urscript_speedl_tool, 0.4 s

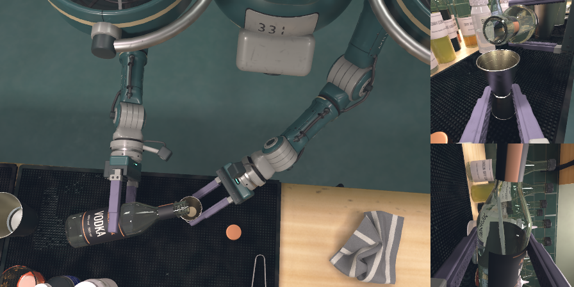R -195 906 87, -3 4 -100, -17 -98 -3, 66. L -61 971 124, -81 34 -48, -51 0 86, 29. Camera 1015, -1 96 28, 100 1 0

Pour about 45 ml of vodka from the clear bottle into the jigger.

speedl(in_tool([0.001, 0.019, -0.002, -0.05, 0.00, -0.16]), a=5) # right
rq_move(75) # right
speedl(in_tool([0.000, 0.000, 0.000, 0.00, 0.00, 0.00]), a=5) # left
rq_move(250) # left
